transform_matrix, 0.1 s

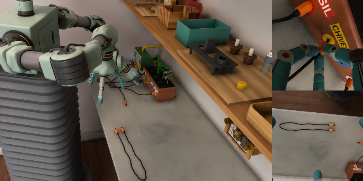R 386 -122 1150, 0 0 -100, 0 100 0, 142, tips 0 -82 147, 71 41 147, -71 41 147. L 508 461 850, 66 30 -69, 63 28 72, 9, tips 0 19 146, 9 -2 144, -10 -2 144. Base. Camera 582 -1016 1765, -6 83 -56, 99 12 7
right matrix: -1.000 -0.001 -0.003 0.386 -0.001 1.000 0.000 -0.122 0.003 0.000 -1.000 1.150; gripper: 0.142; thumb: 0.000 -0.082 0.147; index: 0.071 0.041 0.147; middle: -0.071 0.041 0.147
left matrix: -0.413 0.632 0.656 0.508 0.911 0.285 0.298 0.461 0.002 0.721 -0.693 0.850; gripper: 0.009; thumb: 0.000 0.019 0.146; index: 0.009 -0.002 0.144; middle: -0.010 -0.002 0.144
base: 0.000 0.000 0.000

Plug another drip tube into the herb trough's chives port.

right matrix: -1.000 -0.001 -0.002 0.386 -0.001 1.000 0.001 -0.122 0.002 0.001 -1.000 1.150
left matrix: -0.413 0.632 0.656 0.511 0.911 0.285 0.298 0.463 0.002 0.721 -0.693 0.851; gripper: 0.000; index: -0.003 -0.001 0.138; middle: 0.002 -0.001 0.138
